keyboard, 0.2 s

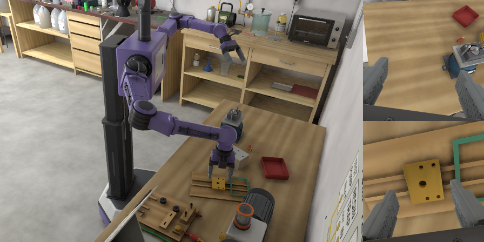R 214 866 959, 0 100 0, 99 0 -10, 72. L 355 601 1642, 48 64 -60, -78 0 -63, 94. Base. Camera 934, 3 53 85, 100 -6 0

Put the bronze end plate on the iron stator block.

R> f6 x4
